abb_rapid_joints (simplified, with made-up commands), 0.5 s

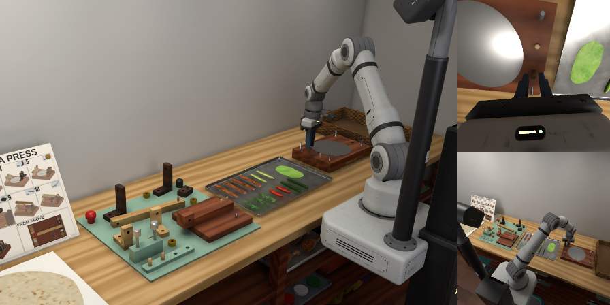R joints 28 43 91 0 46 -40, 580 -281 82, -1 0 -100, -20 98 0, 21. Torso joints 560. Base. Camera -606 1355 890, 66 -64 -40, -69 -73 4
MoveAbsJ [28.4,43.0,91.2,-0.1,46.1,-39.9], v10, fine, tool0;
g_MoveTo 20.5;
Set_torso [559.6];
Set_base [0.0,0.0,0.0];

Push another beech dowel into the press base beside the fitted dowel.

MoveAbsJ [28.3,42.1,91.2,-0.1,47.0,-39.9], v30, fine, tool0;
g_MoveTo 0.0;
